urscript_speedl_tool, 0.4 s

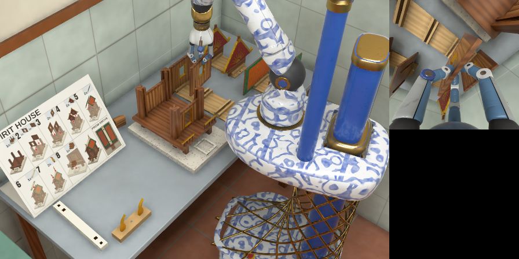R 25 1206 1565, 0 100 0, -84 0 55, 12, tips 0 -9 147, 14 10 148, -13 10 148. Base. Camera 1408, 0 71 70, 100 0 0

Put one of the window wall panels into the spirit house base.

speedl(in_tool([0.109, 0.016, -0.217, 0.02, 0.03, -0.97]), a=5)
rq_move(255)
set_thumb([0.000, 0.000, 0.000])
set_index([0.000, 0.000, 0.000])
set_middle([0.000, 0.000, 0.000])
set_base([0.000, 0.000, 0.000])
